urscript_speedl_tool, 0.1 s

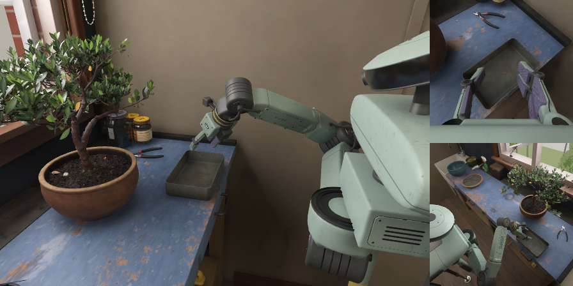R -32 377 817, -39 77 51, 79 -1 61, 65. Camera 535, 0 42 91, 100 -1 0

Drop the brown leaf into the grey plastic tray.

halt
